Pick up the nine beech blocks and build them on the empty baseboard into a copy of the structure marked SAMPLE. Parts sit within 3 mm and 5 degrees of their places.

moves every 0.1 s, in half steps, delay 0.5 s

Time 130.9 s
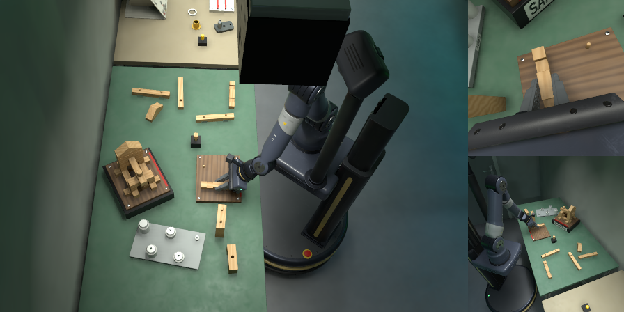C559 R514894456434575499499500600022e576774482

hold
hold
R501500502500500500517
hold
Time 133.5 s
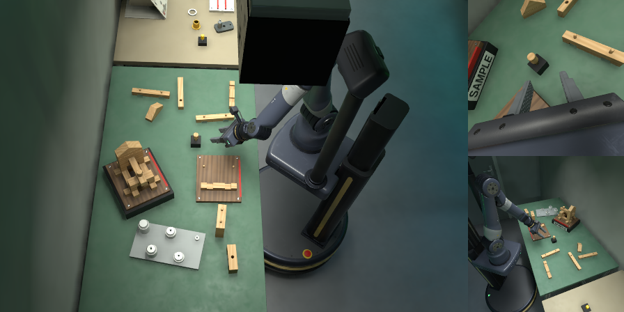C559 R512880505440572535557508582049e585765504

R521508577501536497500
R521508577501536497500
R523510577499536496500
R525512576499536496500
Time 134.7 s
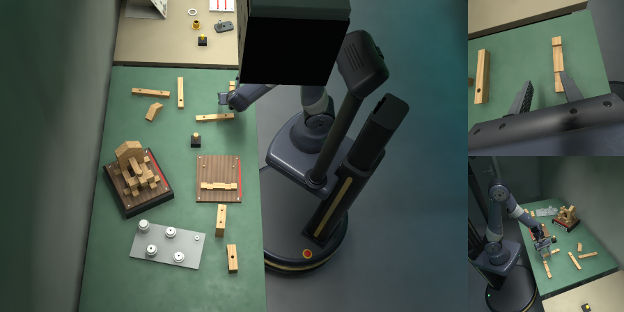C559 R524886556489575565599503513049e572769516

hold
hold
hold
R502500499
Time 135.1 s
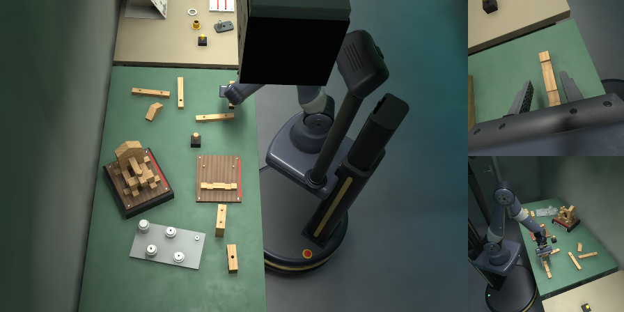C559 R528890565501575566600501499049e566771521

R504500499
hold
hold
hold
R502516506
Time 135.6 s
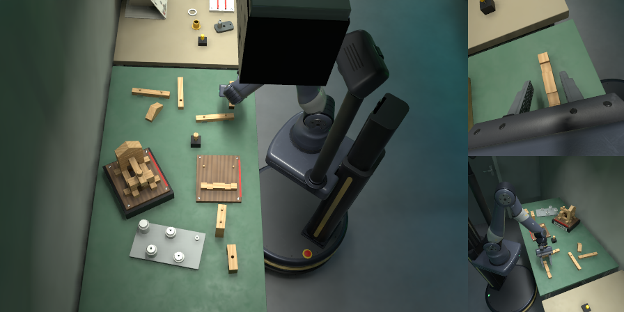C559 R528890566501575566600500498049e566772521

R502532512
R502540514
R502538512
R501530510
R501520508
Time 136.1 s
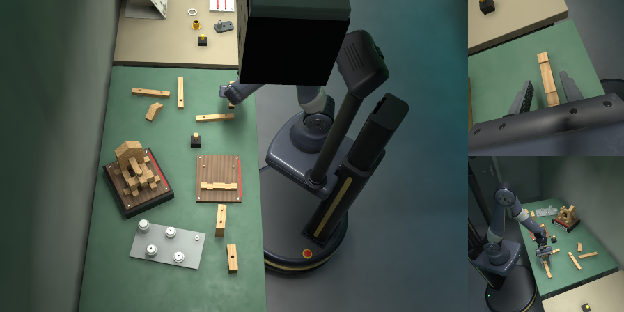C559 R528890566501575566600500498049e566772521

R502510506
R503502501
hold
R502498499500500500461
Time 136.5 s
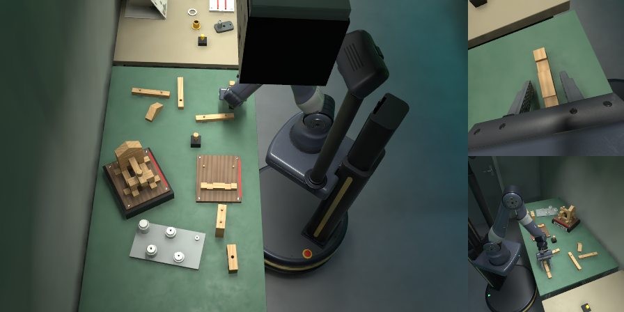C559 R528899568501575566600500498049e558776523

hold
hold
hold
hold
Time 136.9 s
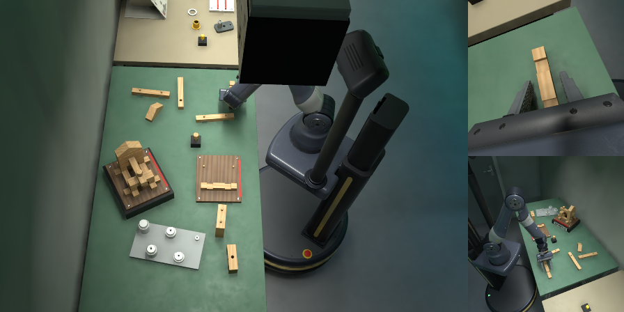C559 R528901569501575566600500498049e556778525

hold
hold
R503486501
R503470501
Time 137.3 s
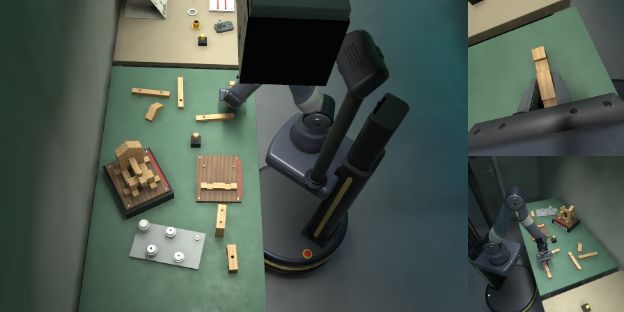C559 R528901569501575566600500498023e556778524

R503456501
R501450502
R501464502
hold
hold
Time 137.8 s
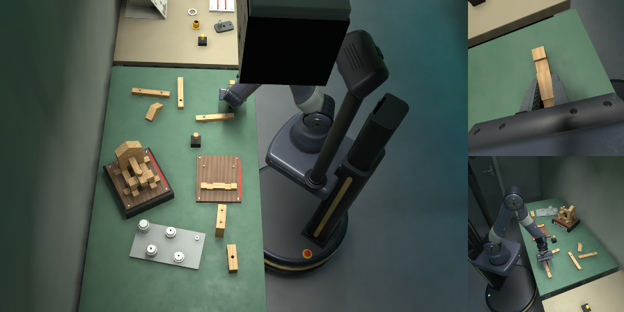C559 R528899569501575566600500498022e557777524

R502500499
R501498497
R496490489501494502500
R491484478501486504500
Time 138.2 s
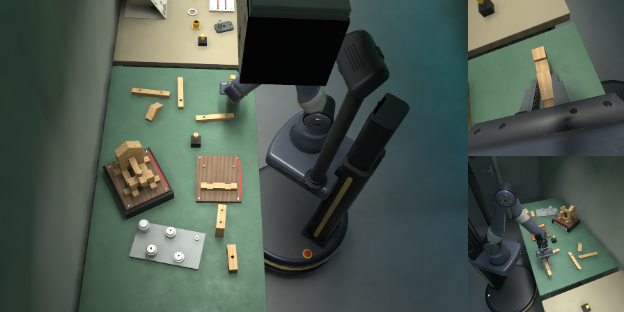C559 R528891569501575566600500498022e565772523

R484480463502478506500
R478478452502472506500
R478478444504468505500
R479480442502466506500
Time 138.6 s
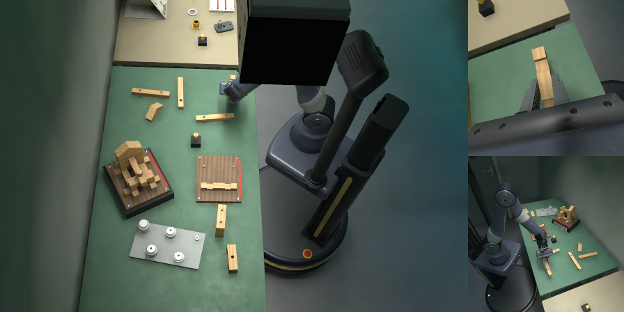C559 R528890569501575566600500499022e565772523

R478484440501466504500
R481486441501466504500
R481488441501464504500
R482488438501464504500
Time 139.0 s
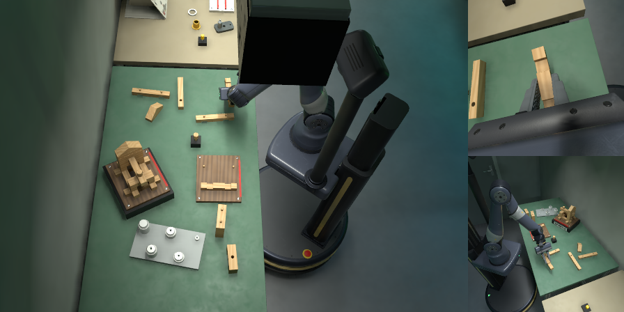C559 R524886560486573566599504517022e571769518

R484490438501464504500
R484490438501464502500
R486492437501464502500
R488492437501466502500
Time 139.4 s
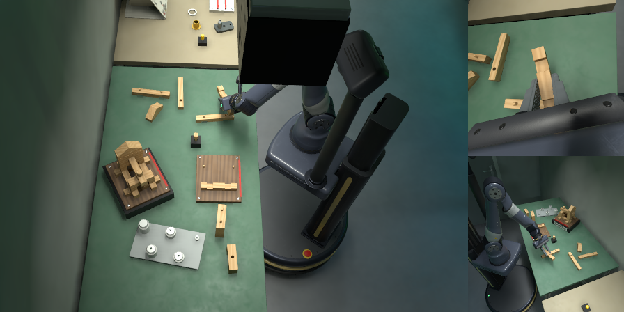C559 R519883546467571562591506542022e577767513

R489494434499466503500
R489496434501464502500
R491498434500464500500
R492500431500464500500
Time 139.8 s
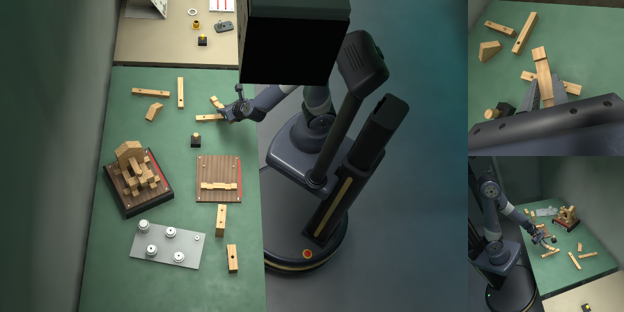C559 R516880532450570551576507565022e583765510

R496502428500464500500
R497504425500464500500
R499506425501464497500
R500512422501464496500
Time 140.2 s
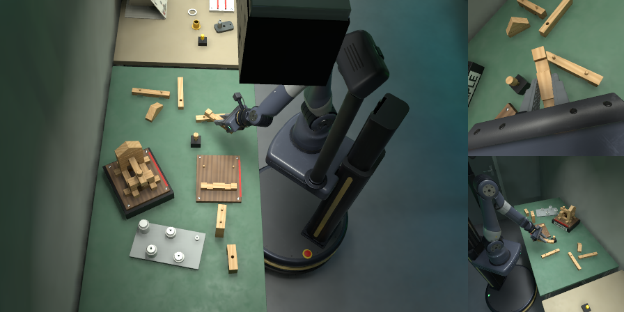C559 R513880518437569536555507583022e586765509

R503520419503466495500
R506526420504466494500
R505534431504472492500
R504538448503480491500
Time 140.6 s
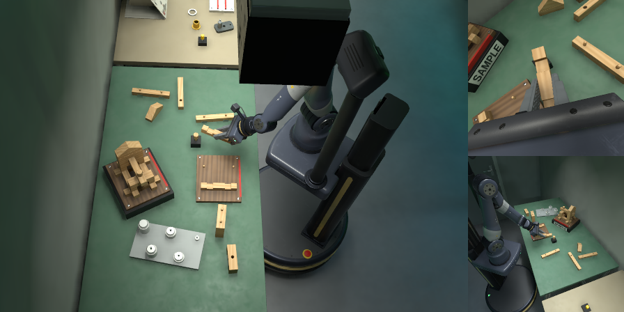C559 R512880501430569518531506595022e587765506

R505534469502488493500
R505526488501494497500
R504516499
hold
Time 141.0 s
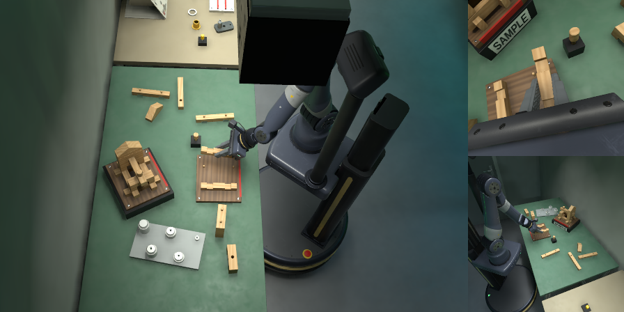C559 R513885484430572503506502600022e583766501

hold
hold
hold
hold
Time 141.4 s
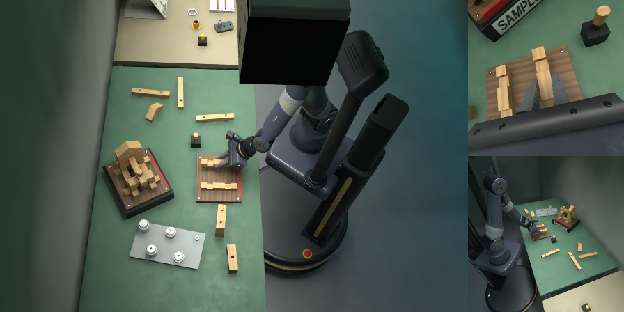C559 R513892478433574499498500600022e577769495

R499498503
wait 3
R501504502499500498500
R501508502
R501508502
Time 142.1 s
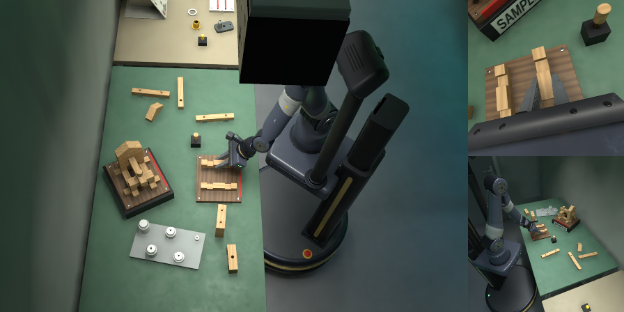C559 R513893478433574499498500600022e576770494

R503508501
R503506503
R501504504
R501506502
R501508502
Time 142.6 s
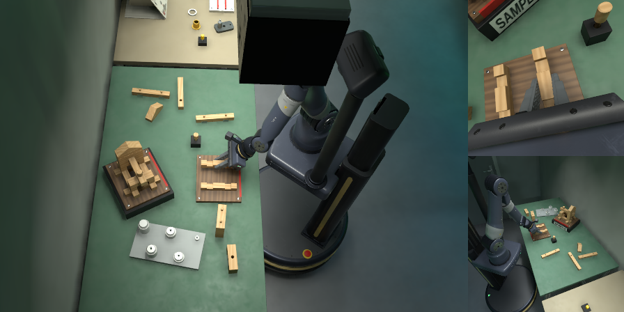C559 R513894478434575499498501600022e575770494

R501508502
R501508502
hold
hold
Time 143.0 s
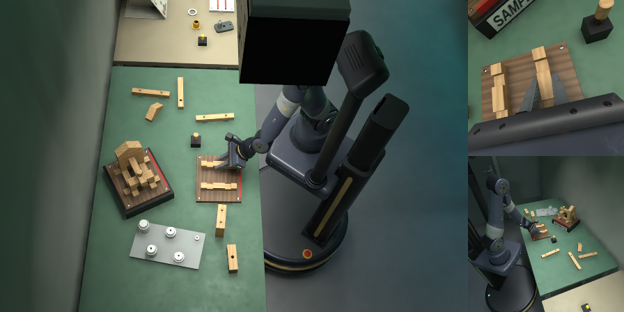C559 R513895478434575499498500600022e573771493

R500502500500500500517
hold
hold
hold
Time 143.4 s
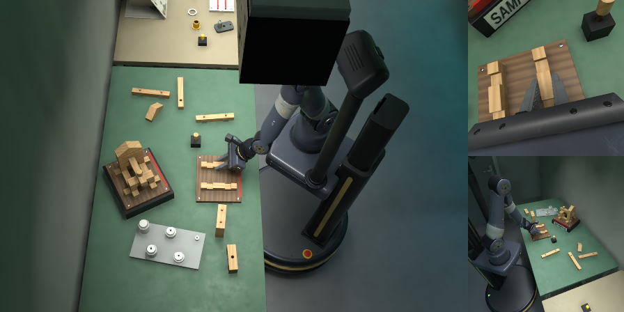C559 R513897478434575499498500600022e571772492

hold
hold
R501480504
R501462510500500500510
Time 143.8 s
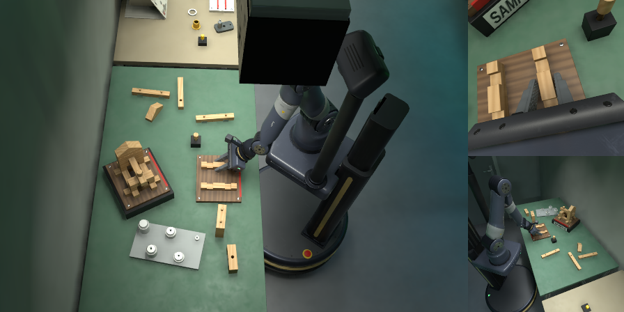C559 R513897478434575499498500600034e571773491

R501456535501500497500
R497460562504498494500
R497468581505496490500
R499476589505496488500
R501484573501494491500
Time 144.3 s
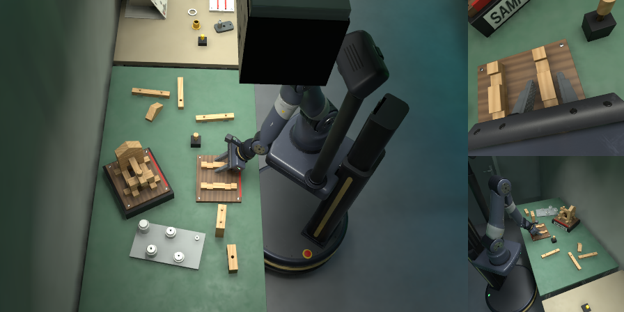C559 R513896478434575499498500600039e572772492

R501492556500494494500
R501496548503496495500
R501498548501496496500
R501498563499492496500
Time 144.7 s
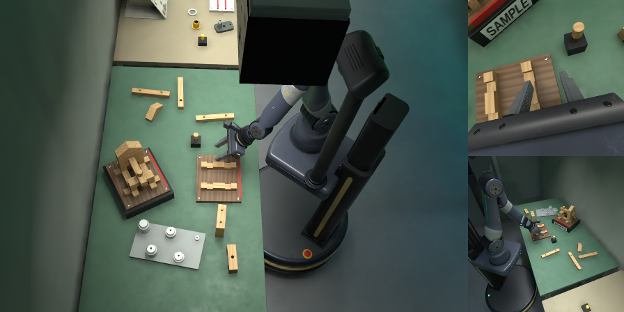C559 R512887490437578499497498600049e582766504

R500498584497490499500
R501502594497492505500
R500506597497494509500
R500512584501496508500
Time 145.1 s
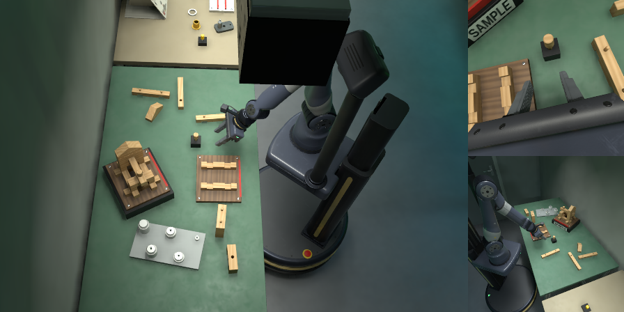C559 R512885503441581498492498600049e587764512

R501516569500500506500
R501518548501502502500
R502518533499504498500
R501510516499504498500
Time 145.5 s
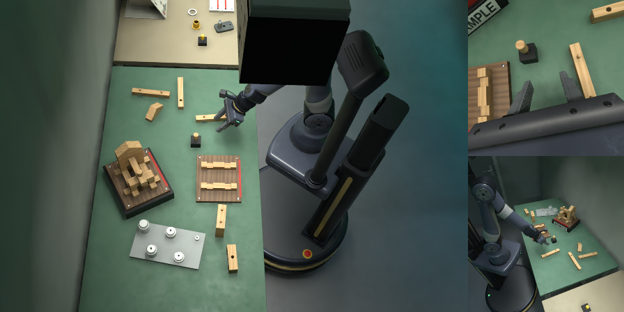C559 R512885520442581492486500599049e587764518

hold
hold
R502500499
hold
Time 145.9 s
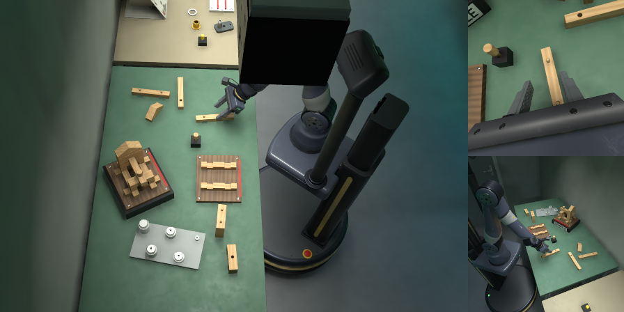C559 R512888535439578491485500599049e581766526

R500506500
R496520495
R492532494
R490540495
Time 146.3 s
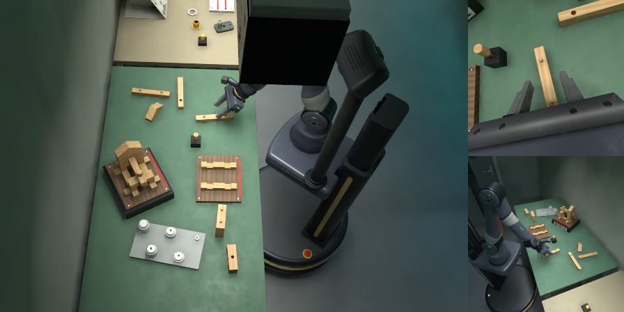C559 R512890537439579492487500599049e579767527

R491538497
R491528499
R496516499
hold
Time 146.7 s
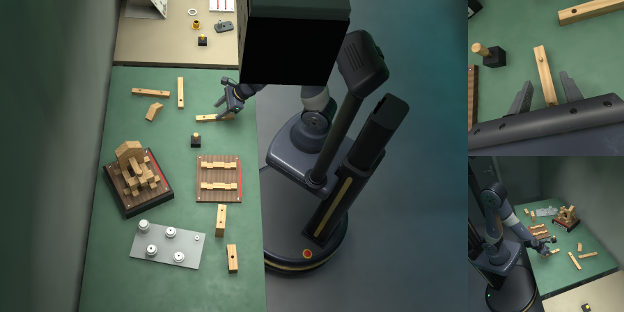C559 R511892537439579492487500599049e576768528

R501502502
hold
R503498501500500500461
R502498499
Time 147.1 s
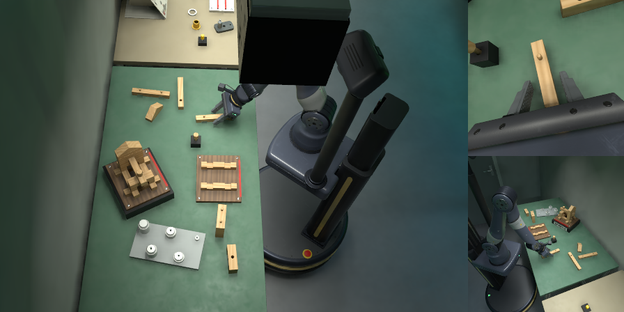C559 R509900536439579492487500599049e566773531

hold
hold
hold
hold
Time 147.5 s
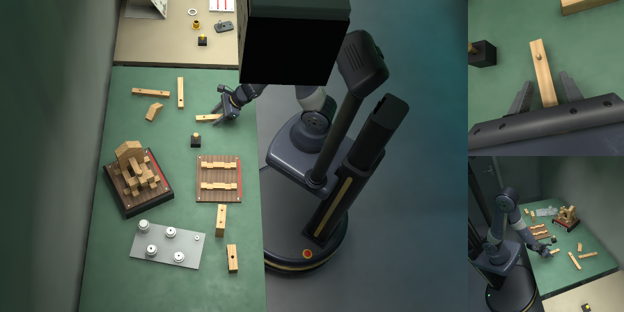C559 R509901536439579492487500599049e565774532

R503494501
R501480502
R500466500
R500452500
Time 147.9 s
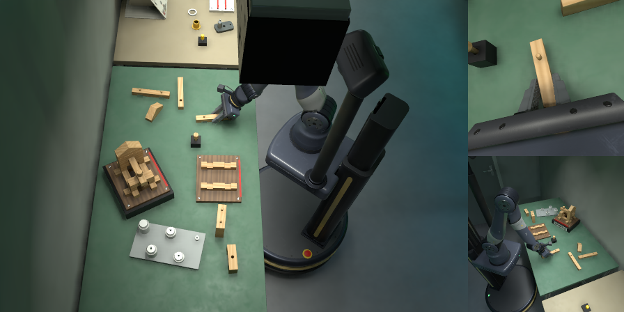C559 R509901536439579492487500599022e565774532

R503452501
R503472501
hold
hold
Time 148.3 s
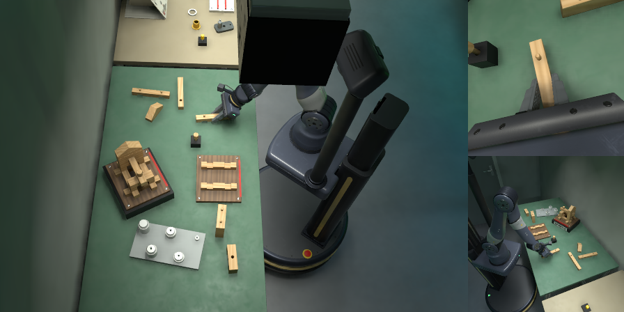C559 R509899536439579492487500599022e567772531

hold
hold
hold
R502500499
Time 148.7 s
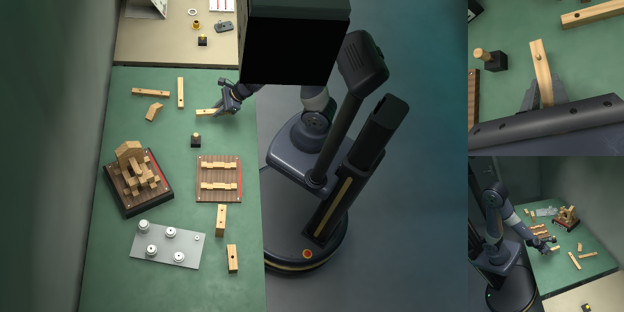C559 R509891536439579492487500599022e576768527

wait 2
R501484491501496504500
R501468479502488508500
R503460463504480511500
R503460451504476511500
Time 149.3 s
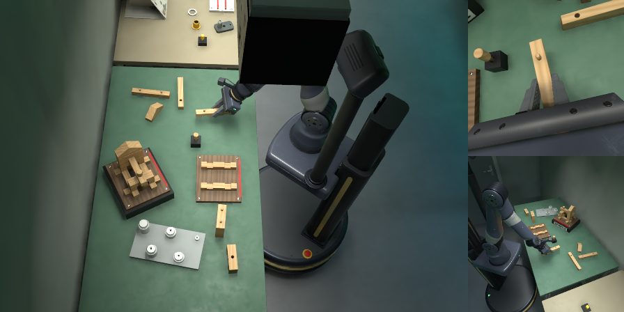C559 R509891536439579492487500599022e576768527

R504466442503470510500
R505472437502466508500
R507480437501466504500
R509486436501464504500
R509492438501464502500
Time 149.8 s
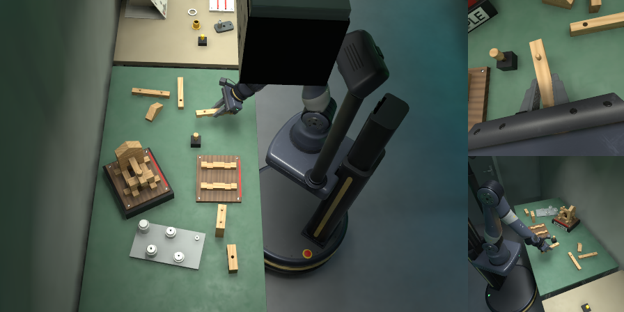C559 R509885531436576488479498598022e582766524

R510494440500464500500
R513496441500464500500
R514500445500466500500
R514502445502466499500
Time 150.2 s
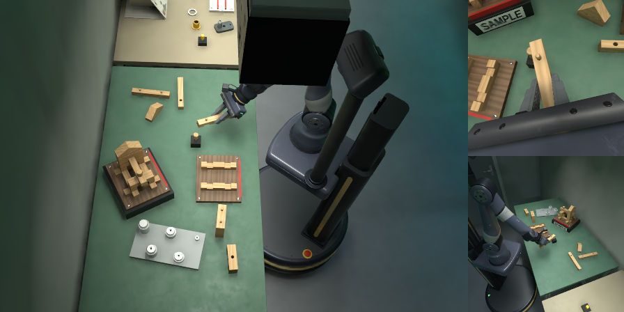C559 R510879518437573475456494590022e588764520

R514502445501464497500
R514504445501464497500
R514506447501466497500
R517508448501466496500
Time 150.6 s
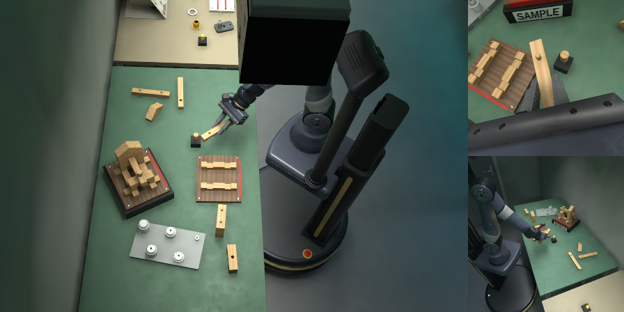C559 R512878504445573459434492574022e588764519

R518508450503466495500
R517510448503464495500
R519512448503464495500
R519516448503466495500
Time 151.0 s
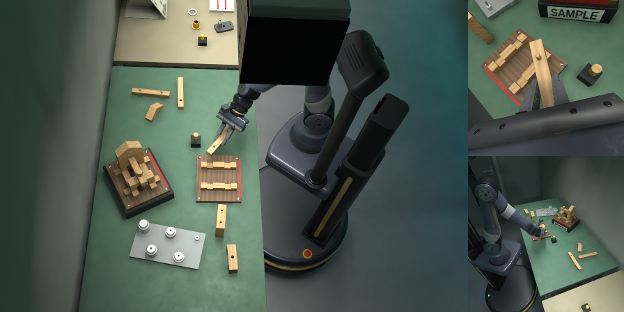C559 R515879492459574447416492554022e584765517

R519518450503468495500
R519522454501472496500
R517522461501478496500
R511522475501486496500
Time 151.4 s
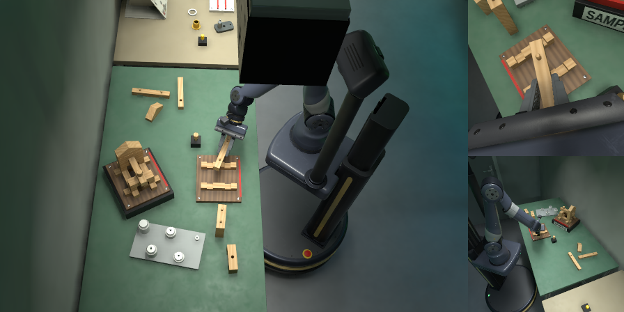C559 R518881480477577440405494530022e579766515

R506522487501494496500
R503514497499498498500
R503504501
hold
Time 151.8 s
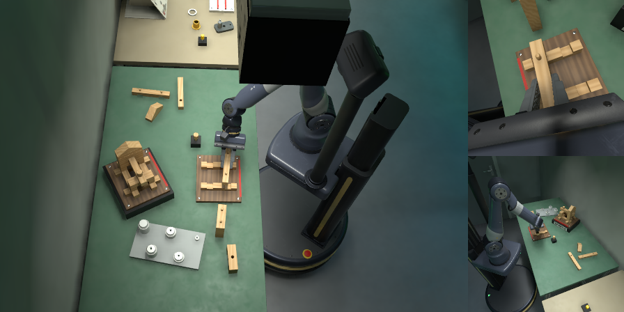C559 R522886469495579438400498506022e571769510

hold
hold
hold
hold
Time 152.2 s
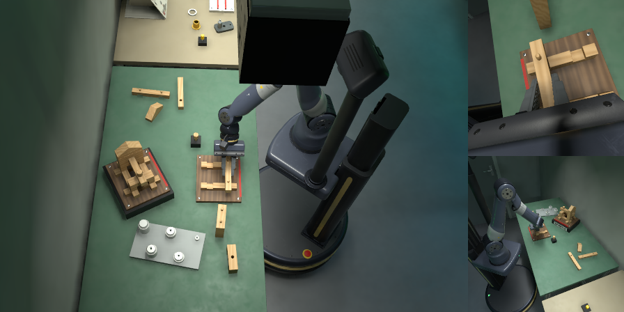C559 R524890465501579439400501499022e566772508

hold
R501496502
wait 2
R503500501
R503502501
R503506501
R503510501
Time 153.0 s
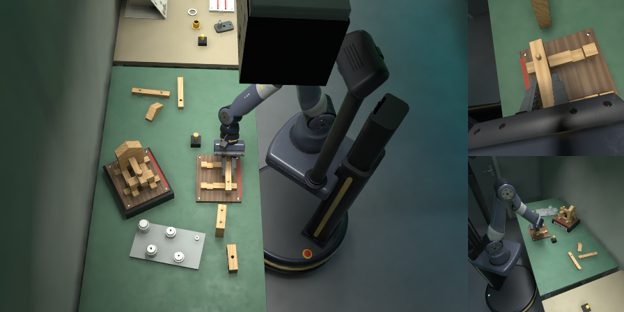C559 R524890465501579438400501499022e566772508

R503514501
R503512501
R503508503
R503504501
R500504500
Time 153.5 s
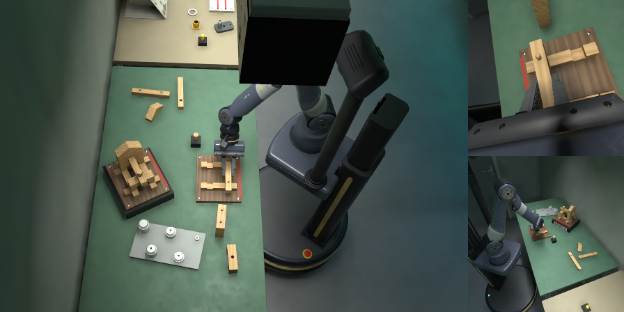C559 R524891465501579439400501499022e565772508

R500504500
R503504501
R503504501
R501506502
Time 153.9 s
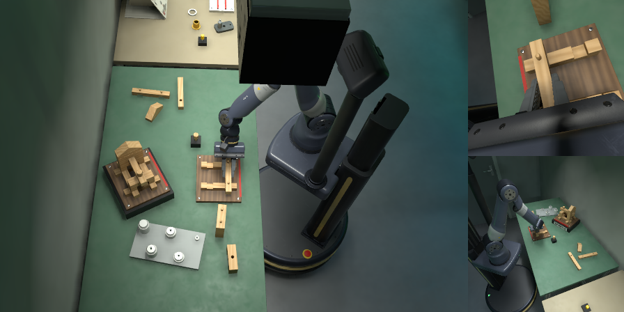C559 R524893465501579438400500499022e563773508

R501504502
R503502501
hold
hold
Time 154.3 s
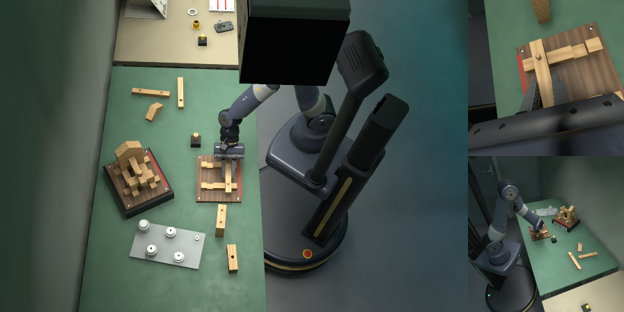C559 R524895465501579439400500499022e562774507

R503502501500500500517
hold
hold
hold
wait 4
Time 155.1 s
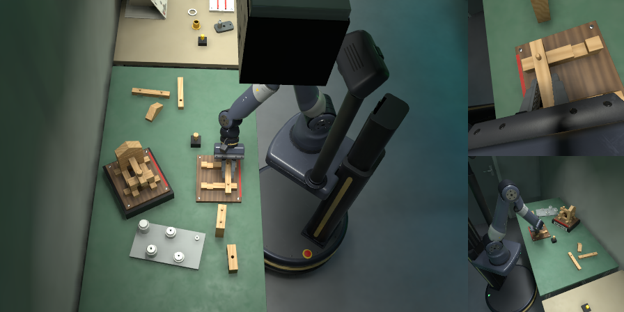C559 R524895465501579439400500499022e561774507

hold
hold
R501478502
R501456502
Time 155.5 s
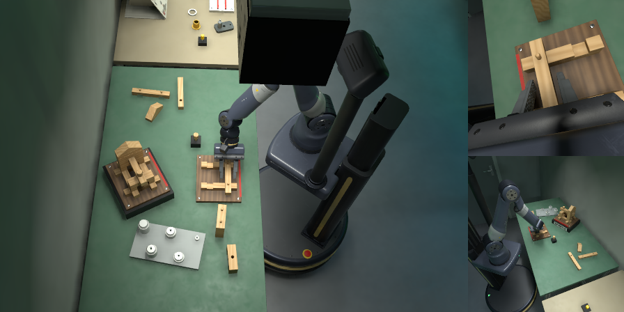C559 R524896465501579439400500499039e561775507

R498438507500502500500
R490432514501508502500
R471446535501518504500
R455466555502528506500
R447478563502534506500
R447484563501536504500
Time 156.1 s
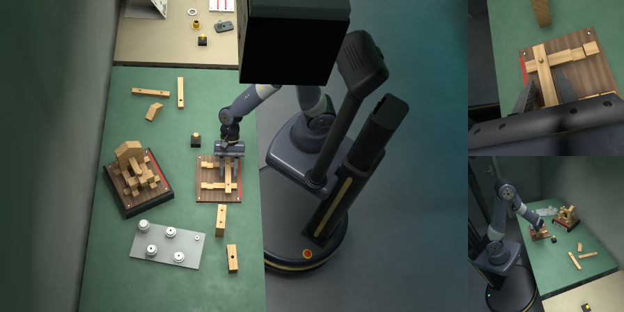C559 R524890465501579439400500499039e565772508

R448488565503536503500
R449488565503534503500
R451490562501534504500
R449492565501536502500
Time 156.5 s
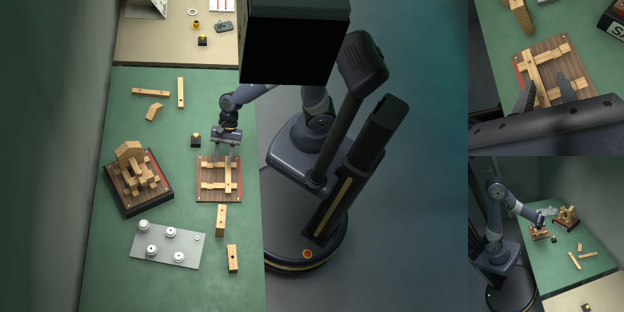C559 R516879474489579440401497515039e575768512

R449492565503536501500
R449494565503536501500
R450496567501536502500
R450496567499536503500
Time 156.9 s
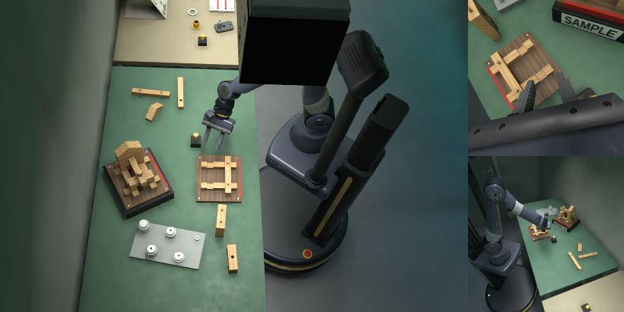C559 R505877488472580447409495541039e577767516

R450496567499536504500
R450498567499534503500
R449500569499534503500
R449500569497536505500
